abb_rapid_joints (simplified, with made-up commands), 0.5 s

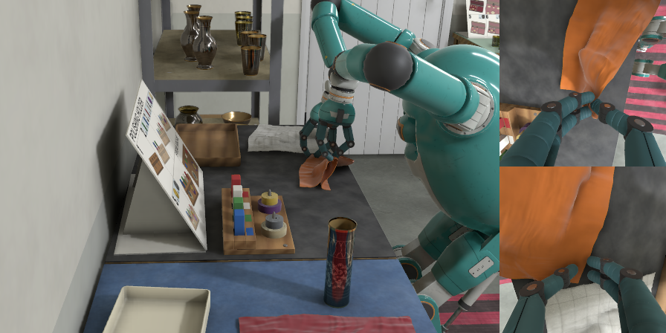R joints 146 48 -108 131 83 -62 107, 409 -38 23, 29 3 -96, 95 10 29, 13, tips 0 -16 145, 12 14 147, -12 14 147. L joints 143 76 -97 139 -80 76 -85, 384 153 87, 15 2 -99, -98 -9 -15, 0, tips 0 19 143, 12 8 142, -12 8 143. Torso joints 344. Base. Camera 525 1621 661, 4 -92 -38, -100 -4 1
T_ROB_R: MoveAbsJ [145.9,48.5,-108.4,131.4,82.6,-61.9,107.5], v10, fine, tool0;
T_ROB_R: g_MoveTo 12.9;
T_ROB_R: Set_thumb [0.0,-15.6,145.5];
T_ROB_R: Set_index [11.5,14.4,146.9];
T_ROB_R: Set_middle [-11.5,14.3,146.7];
T_ROB_L: MoveAbsJ [143.1,76.1,-96.6,138.5,-79.6,76.2,-85.2], v10, fine, tool0;
T_ROB_L: g_MoveTo 0.0;
T_ROB_L: Set_thumb [0.0,18.5,142.5];
T_ROB_L: Set_index [11.5,8.3,142.5];
T_ROB_L: Set_middle [-11.5,7.7,142.7];
Set_torso [343.8];
Set_base [0.0,0.0,0.0];

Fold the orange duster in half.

T_ROB_R: MoveAbsJ [144.7,48.7,-108.7,128.7,82.6,-61.5,104.6], v30, fine, tool0;
T_ROB_R: g_MoveTo 14.2;
T_ROB_R: Set_thumb [0.0,-16.9,146.0];
T_ROB_R: Set_index [11.5,14.7,146.9];
T_ROB_R: Set_middle [-11.5,14.7,146.7];
T_ROB_L: MoveAbsJ [142.5,75.7,-96.7,137.3,-79.9,76.1,-86.1], v10, fine, tool0;
T_ROB_L: Set_thumb [0.0,-4.1,131.2];
T_ROB_L: Set_index [11.5,23.4,132.2];
T_ROB_L: Set_middle [-11.5,23.2,132.2];
Set_base [0.2,0.0,0.0];
